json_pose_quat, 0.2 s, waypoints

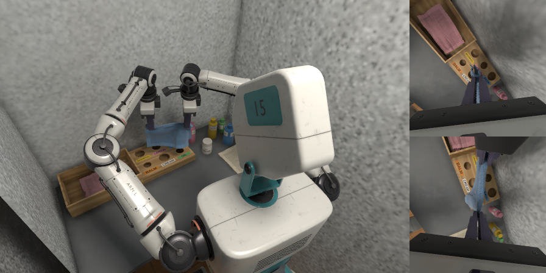R 538 19 1040, 21 -2 -98, 93 -30 21, 4. L 582 162 1040, 21 -4 -98, 93 -30 21, 8. Base. Camera -199 306 1666, 67 -34 -66, -42 -91 4
{"right": {"position": [0.538, 0.019, 1.040], "rotation": [0.071, 0.803, 0.587, 0.078], "gripper": 0.004}, "left": {"position": [0.582, 0.162, 1.040], "rotation": [0.077, 0.802, 0.588, 0.074], "gripper": 0.008}, "base": [0.000, 0.000, 0.000]}

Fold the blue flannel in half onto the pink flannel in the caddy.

{"right": {"position": [0.537, 0.018, 1.040], "rotation": [0.073, 0.802, 0.588, 0.077], "gripper": 0.000}, "left": {"position": [0.582, 0.164, 1.040], "rotation": [0.076, 0.801, 0.590, 0.075], "gripper": 0.005}, "base": [0.000, 0.000, 0.096]}
